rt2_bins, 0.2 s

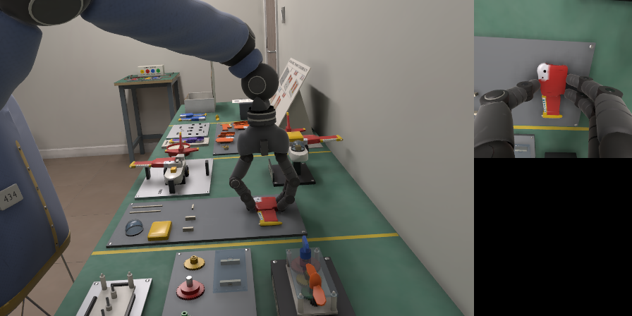R 736 -37 22, 1 0 -100, 100 5 1, 45, tips 0 -35 176, 15 33 178, -15 33 177. Base. Camera 728 -858 398, -6 95 -32, 100 4 -6

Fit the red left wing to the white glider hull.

0 127 128 130 128 128 129 203 128 128 128 128 128 128 128 128 128 128 128 128
